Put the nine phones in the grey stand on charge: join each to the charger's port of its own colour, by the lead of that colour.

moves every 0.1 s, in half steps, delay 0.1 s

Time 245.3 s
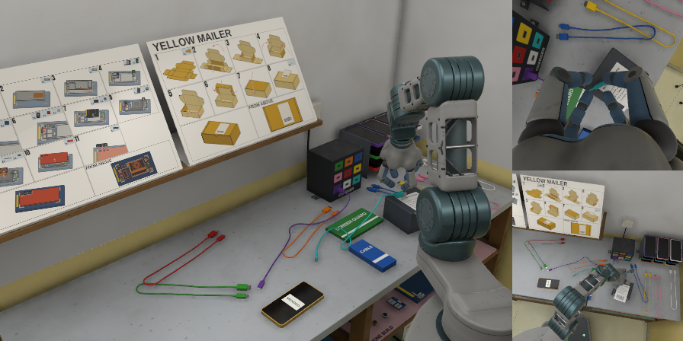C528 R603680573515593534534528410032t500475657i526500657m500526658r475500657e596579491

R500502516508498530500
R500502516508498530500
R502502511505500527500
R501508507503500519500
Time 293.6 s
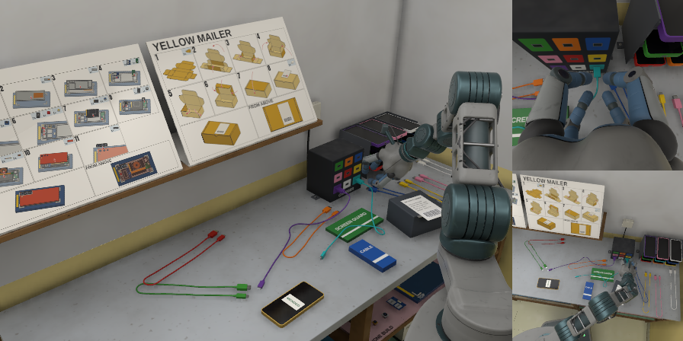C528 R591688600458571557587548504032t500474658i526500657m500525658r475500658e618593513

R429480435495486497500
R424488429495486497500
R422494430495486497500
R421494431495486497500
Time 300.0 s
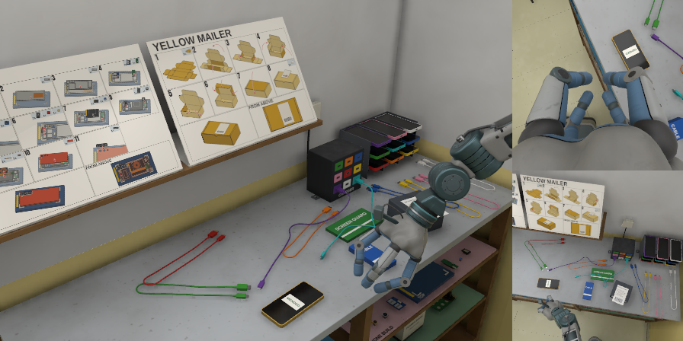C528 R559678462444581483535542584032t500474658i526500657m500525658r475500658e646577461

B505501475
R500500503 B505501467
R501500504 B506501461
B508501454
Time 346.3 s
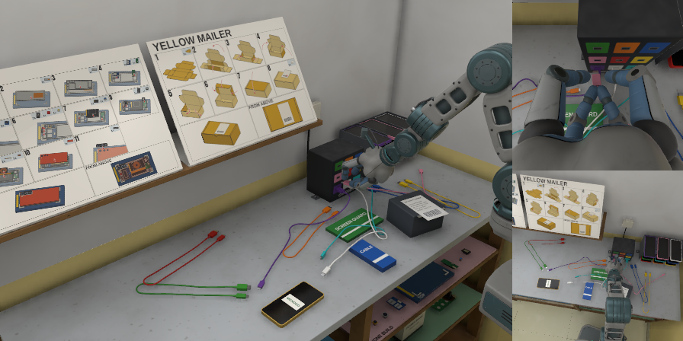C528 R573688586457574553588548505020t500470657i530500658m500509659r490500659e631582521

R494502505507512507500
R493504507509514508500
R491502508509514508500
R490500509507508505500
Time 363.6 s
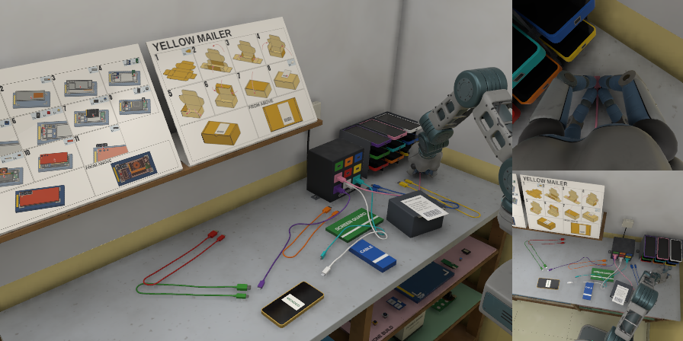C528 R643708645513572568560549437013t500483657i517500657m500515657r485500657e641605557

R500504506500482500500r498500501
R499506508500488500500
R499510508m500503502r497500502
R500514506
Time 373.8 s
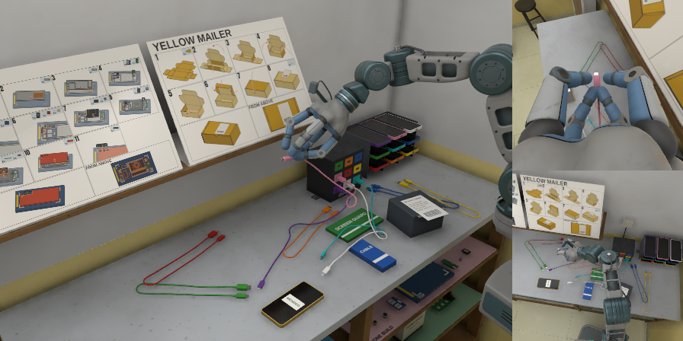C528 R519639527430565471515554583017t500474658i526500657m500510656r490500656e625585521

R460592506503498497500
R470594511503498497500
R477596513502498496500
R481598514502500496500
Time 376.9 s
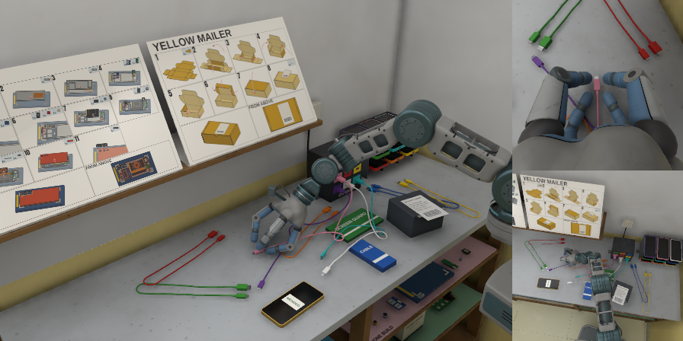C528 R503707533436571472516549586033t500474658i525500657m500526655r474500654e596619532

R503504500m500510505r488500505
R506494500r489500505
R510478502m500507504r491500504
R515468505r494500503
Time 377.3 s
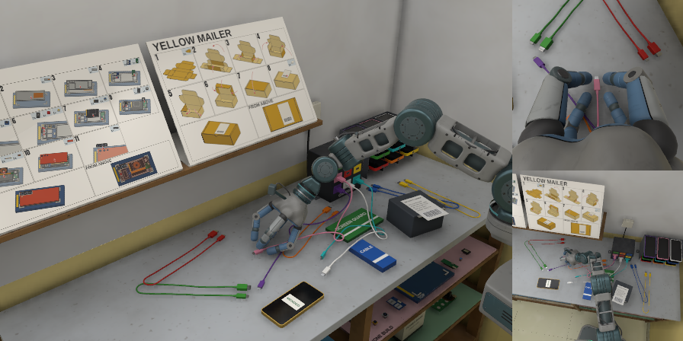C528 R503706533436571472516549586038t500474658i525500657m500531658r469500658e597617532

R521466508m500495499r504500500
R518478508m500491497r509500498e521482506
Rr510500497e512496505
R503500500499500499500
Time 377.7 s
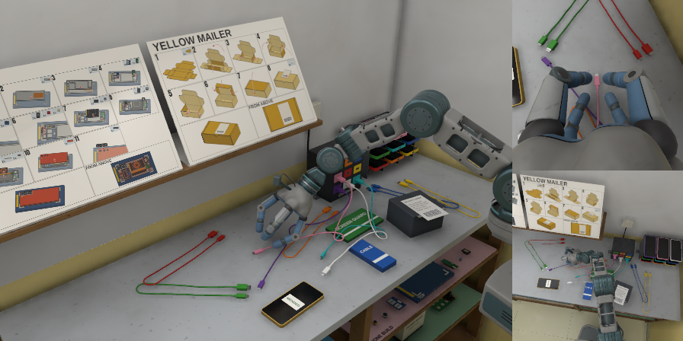C528 R507700534436572472517549586038t500474658i525500657m500531659r467500660e600612532

Rm500497499
hold
R510488496
R532468488r501500500
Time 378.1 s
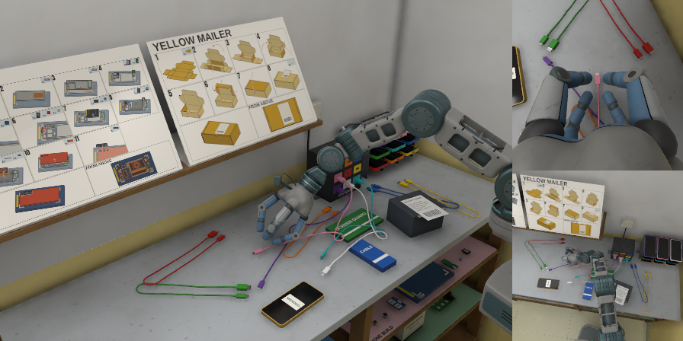C528 R507700534437572471517549585033t500474658i525500657m500526658r474500658e602611532

R556450485500502500500
R570440489500504500500
R578438506500510500500
R583444531500518500500
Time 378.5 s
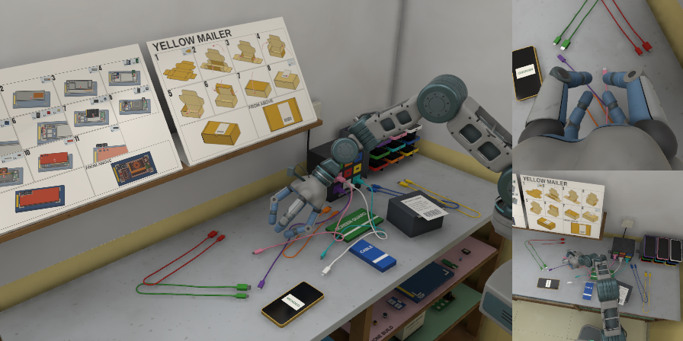C528 R517690532436571473518549585033t500474658i525500657m500526657r474500658e610601530

R588456551499524499500
R590468559499526499500
R591482561500528497500
R593492562500528497500
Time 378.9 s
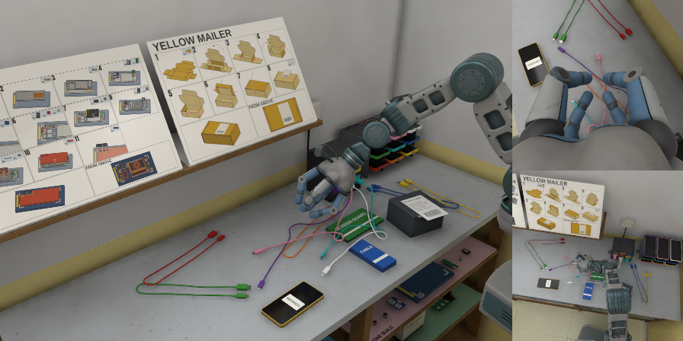C528 R535681541432571483532549581033t500474658i525500657m500526657r474500658e627588528

R593498562500528500500
R592500565500530500500
R594500564499530499500
R593500562499528499500
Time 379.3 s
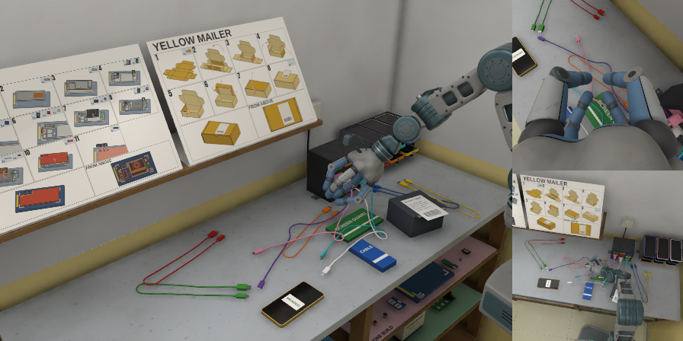C528 R555680555430572498549549572033t500474658i525500657m500526657r474500658e641583528

R591502564500528500500
R591500564501528499500e558492499
R591500561501528499500
R591500561500530500500
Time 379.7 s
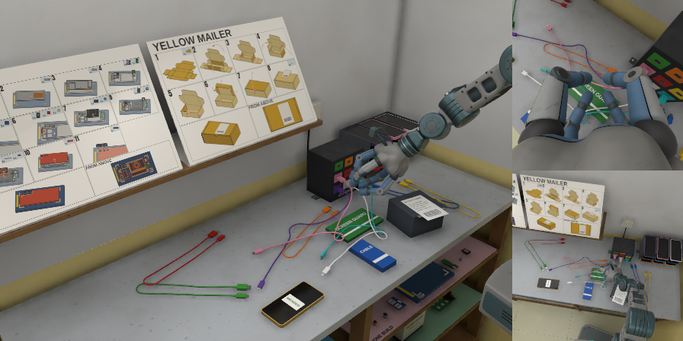C528 R575680569432572513563549560033t500474658i525500657m500526657r474500658e654580528

R590500562499530499500
R591500564499528499500
R591500564500528500500
R591500564500530500500
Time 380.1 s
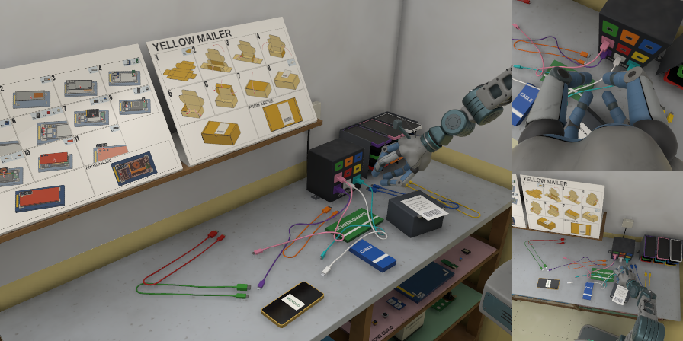C528 R595680582436572527574549545033t500474658i525500657m500526657r474500658e664579527

R590504562500530500500
R588510561500528500500
R587524559500528500500
R583540558501526499500
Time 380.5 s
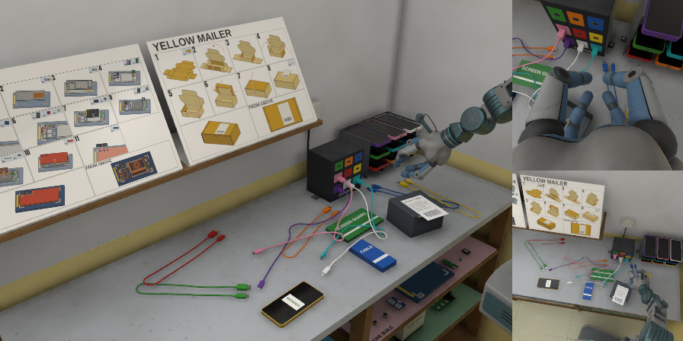C528 R614681596443572540582550528033t500474658i525500657m500526657r474500658e671579529

R576554553501524499500
R569564548500524500500
R560562541500520500500
R545550530501514499500
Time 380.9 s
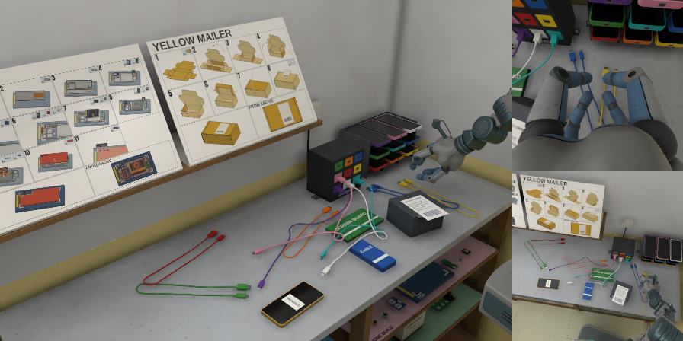C528 R631691608451572550586549513033t500474658i525500657m500526657r474500658e675584540

R529532520501510499500
R518518511
R510510505500504500500
R503504503500502500500
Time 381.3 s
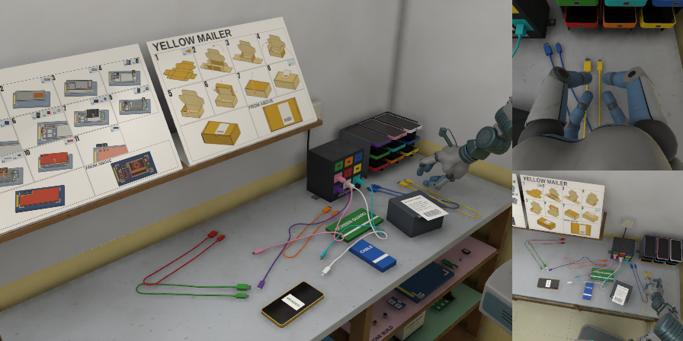C528 R638699612455572553587549506033t500474658i525500657m500526657r474500658e678589547

hold
hold
hold
R486508515t500505500i495500500m500495500r505500500
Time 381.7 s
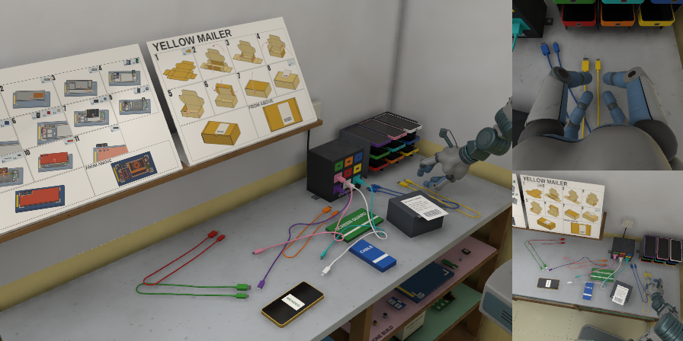C528 R639700613456572554587549506033t500474658i525500657m500526657r474500658e678589548

R476516527
R479514521t500505500i495500500m500495500r505500500
R491506511t500505500i495500500m500495500r505500500
R486510518500502500500t500505498i494500497m500494497r507500497
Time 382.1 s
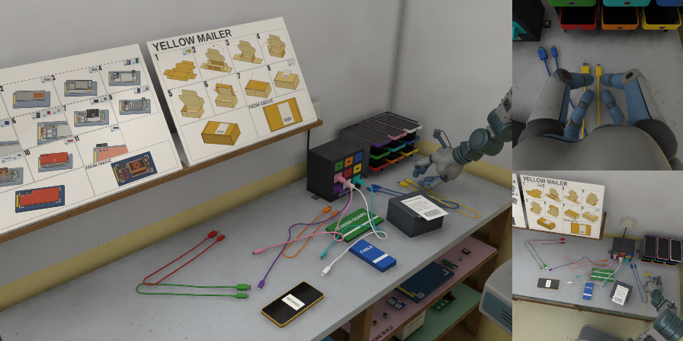C528 R635702617456572553587549506024t500479658i521500657m500521657r479500658e675592551

R474522531t500516492i477500488m500477488r523500488
R474526528t500506497i492500496m500492496r509500496
R488524516t500512494i482500490m500481490r518500490
R492516509t500493503i508500504m500508504r492500504
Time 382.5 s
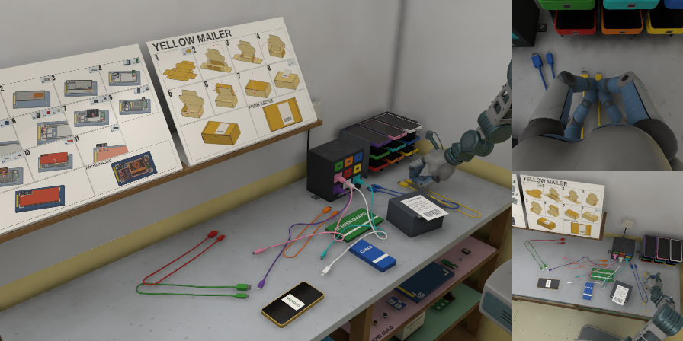C528 R631706622456572553587549505004t500488654i510500653m500511653r490500653e671596555

R492510509t500496502i504500502m500503502r497500502
R494510508t500494503i508500504m500507503r493500503
R498510504t500502500i497500499m500497499r503500499
R499510501t500509495i487500493m500488493r513500493
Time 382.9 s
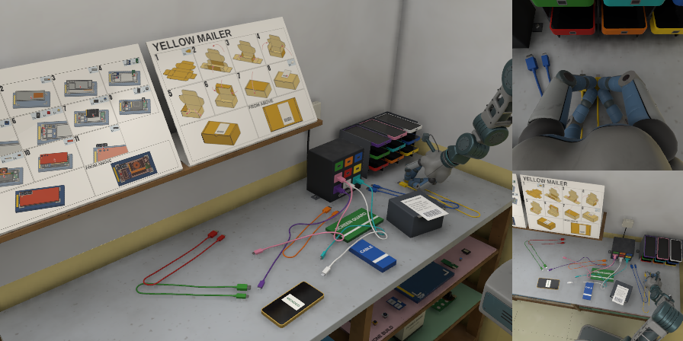C528 R630709624456572554587549505011t500484656i515500655m500513655r487500655e670599557

Rt500505497i491500496m500494497r506500497
Rt500496502i505500503m500506504r493500504
Rm500508505r492500505
Rm500509505r491500505
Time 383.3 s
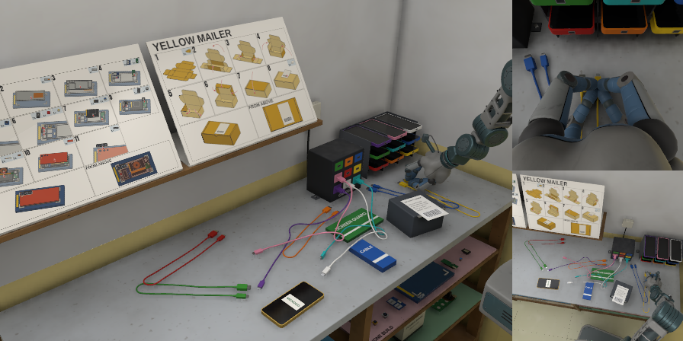C528 R630709624456572554587549505006t500486655i512500655m500511654r489500654e670599558

Rt500499501m500510505r490500505
Rt500491500i510500500m500489496r511500496
Ri510500500m500488496r513500495
hold
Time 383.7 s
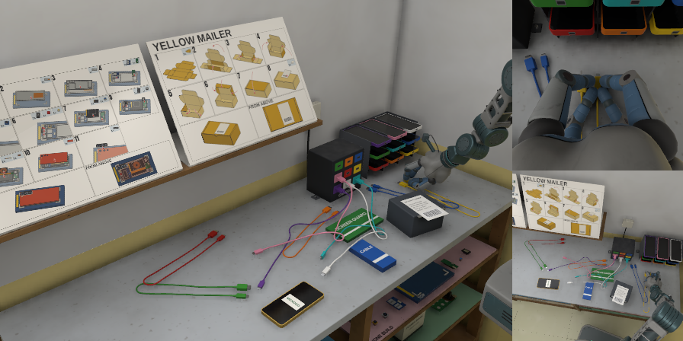C528 R630709624456572554587549505013t500479657i520500657m500511655r490500655e670599558

Rm500491497r510500496
hold
Rr509500496
hold
Rm500492497
Rr508500496
Rm500493497
hold
Rr508499496
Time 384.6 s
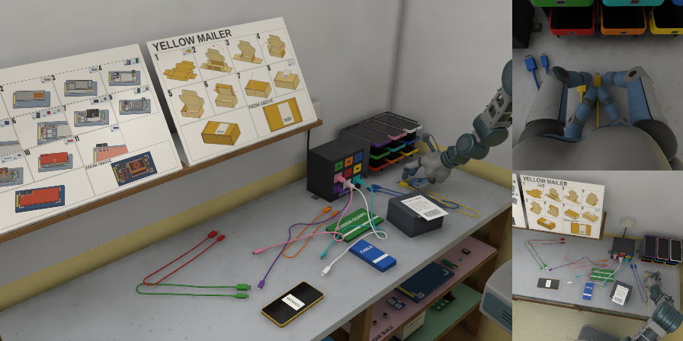C528 R630709624456572554587549505017t500474657i526500657m500510656r490500657e670599558

Rm501494497r508499496
Rm500485491r515500491
Rm500481488r519500488
hold
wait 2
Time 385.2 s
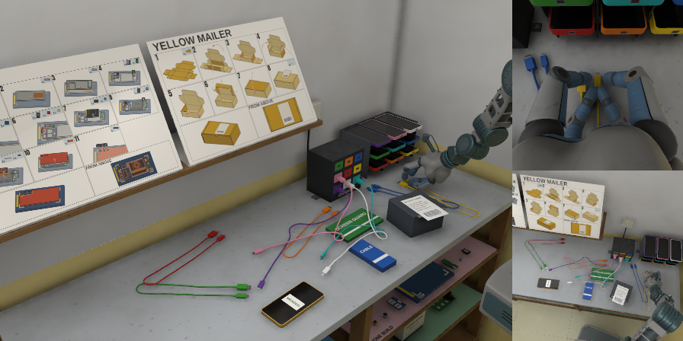C528 R630709624456572554587549505016t500474657i526500657m500509656r491500656e670599558

Rr518500489
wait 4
R497488500
R500470503499502499500
R513460515497506497500
R528462529493512495500
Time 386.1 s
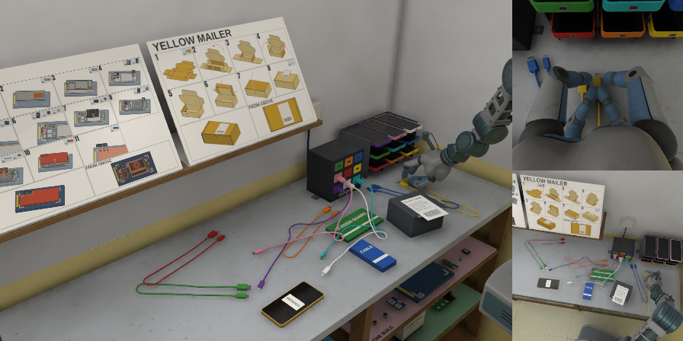C528 R630706624457572554587549504016t500474657i526500657m500510656r491500656e669597556

R540468545492516494500m500481488
R546476552491516492500r518500488
R552482556492508494500
R555486556495498497500e541520520
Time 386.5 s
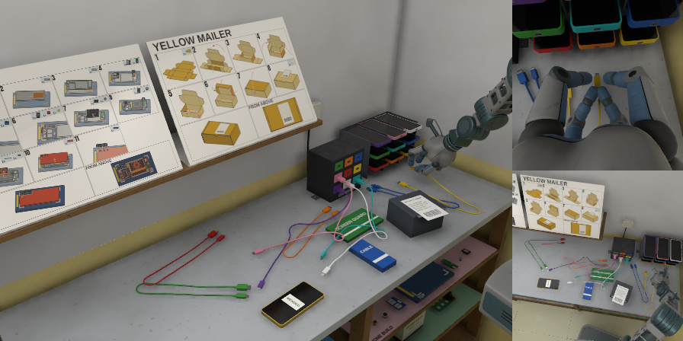C528 R637699632465577554589545493016t500474657i526500657m500510656r491500656e670594553

R556492554499490499500
R552494553500484500500
R538498543500484500500
R528500534500488500500
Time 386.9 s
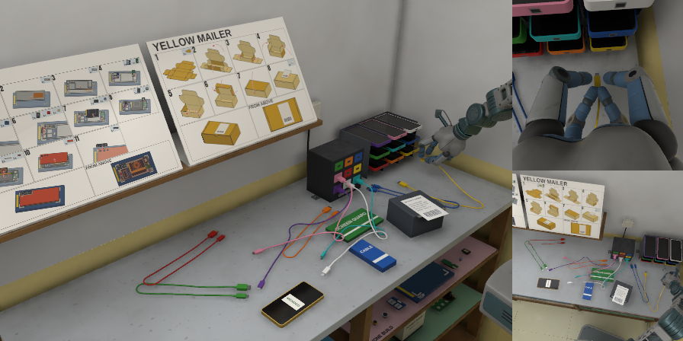C528 R649697644464579550590543497016t500474657i526500657m500510656r491500656e679599558

R510502520
R498504513
R494504505
hold
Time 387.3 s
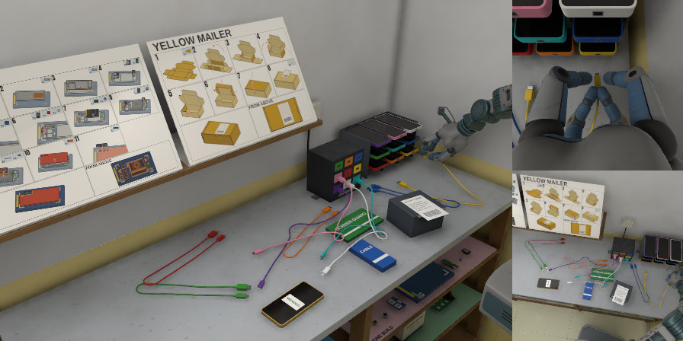C528 R652698649461579547590543502016t500474657i526500657m500510656r491500656e683604561

hold
R500500500
hold
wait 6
R492502509501502501500
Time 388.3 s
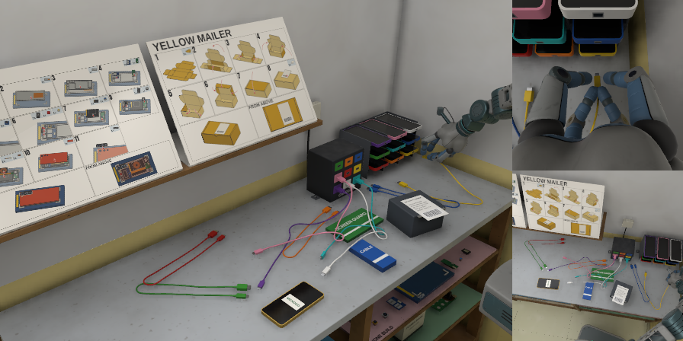C528 R652698649461579548590543502016t500474657i526500657m500510656r491500656e683604562

R485502519503506503500
R480504523503508503500
R480502520505506503500
R483502517505504503500
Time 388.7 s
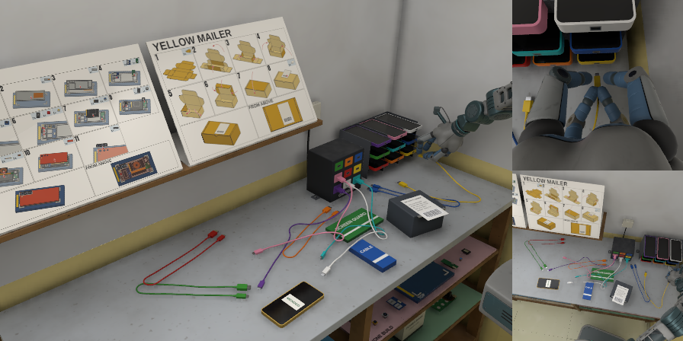C528 R648699653462577550589545499016t500474657i526500657m500510656r491500656e681606563

R489502512
R492502509501500501500
R494500508
R495498507
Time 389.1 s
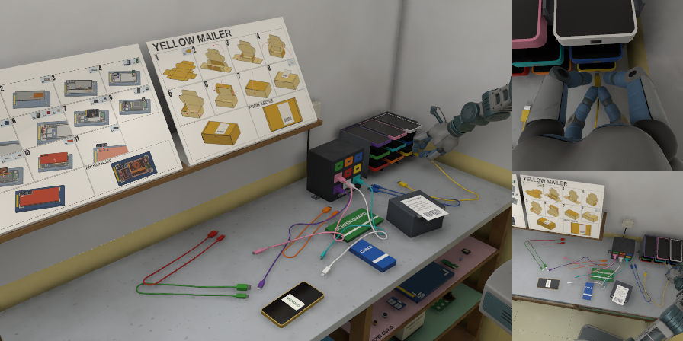C528 R646699656461576552589546499016t500474657i526500657m500510656r491500656e679608564

R496500504
R497500503
hold
hold
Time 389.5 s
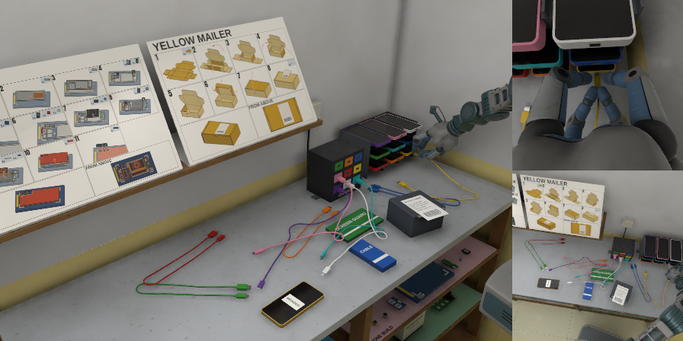C528 R646699657461576552589546499016t500474657i526500657m500509656r491500656e679609565

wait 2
R500500497
R503500495
R503500495504500502500
R502498496507500505500
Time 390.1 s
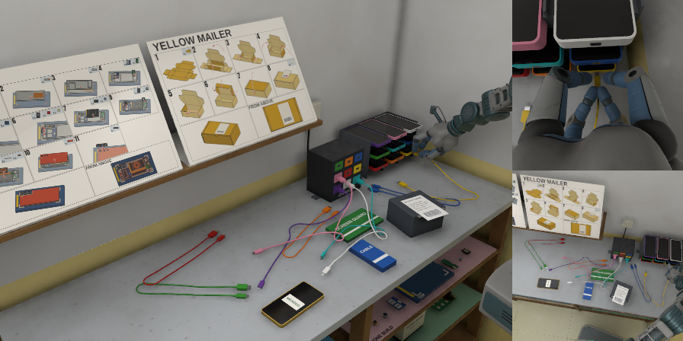C528 R646699656461576552589546499016t500474657i526500657m500509656r491500656e679608564

R499500499504500504500
R497500503
R497500505
R497500505
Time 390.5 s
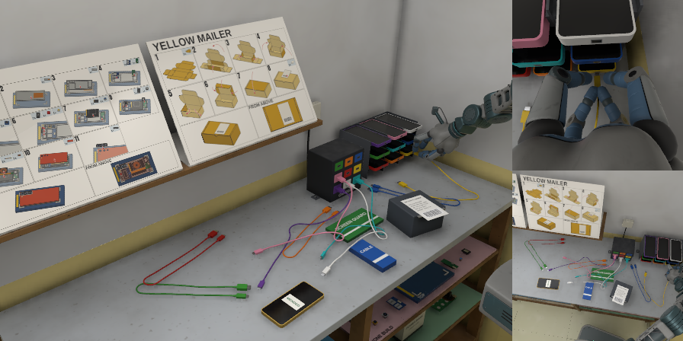C528 R646699656459573555587549500016t500474657i526500657m500509656r491500656e680608564

hold
hold
hold
hold
hold
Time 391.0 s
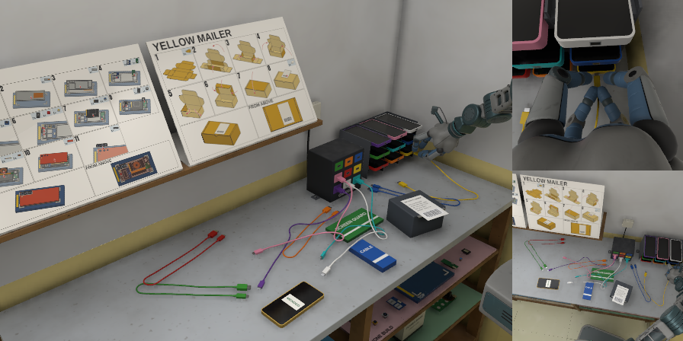C528 R646699656459573554587549500016t500474657i526500657m500509656r491500656e680609564

R497500503
R496500504
R496500504
R496500504
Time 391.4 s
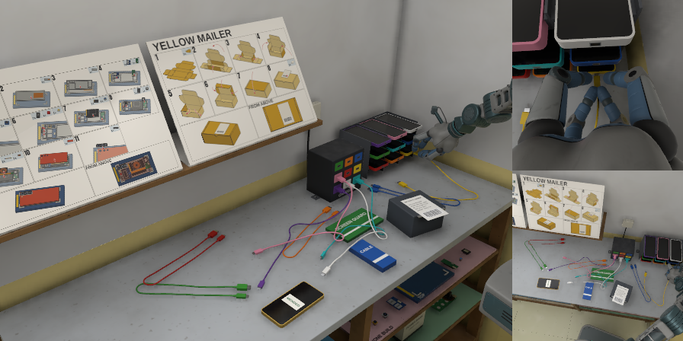C528 R646699657459573554587548500016t500474657i526500657m500509656r491500656e680609564

R496500504
hold
R496500504
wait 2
R494500505
R493500507504500502500
R491500508m500481488
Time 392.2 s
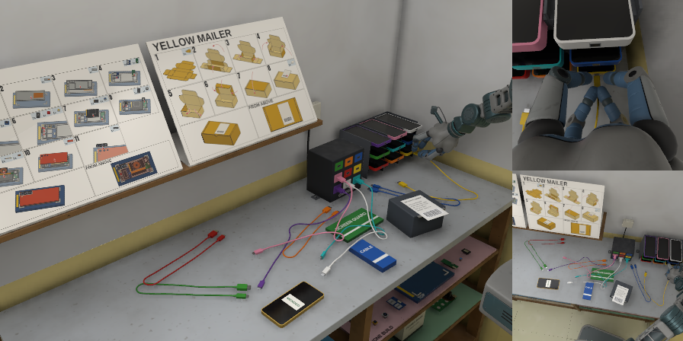C528 R646699657459573554587548500016t500474657i526500657m500509656r491500656e679609565

R489500512
R488500513
R489498512
R488498511
